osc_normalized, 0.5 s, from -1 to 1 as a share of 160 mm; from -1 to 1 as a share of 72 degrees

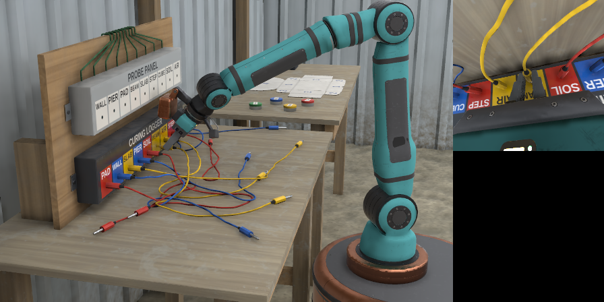R 756 49 77, 62 -18 -77, 28 96 0, 15. Camera 594 1914 637, -1 -95 -30, -100 1 -1

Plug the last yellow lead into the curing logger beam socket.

[0.062, -0.019, -0.005, -0.015, -0.039, -0.002, 0.87]
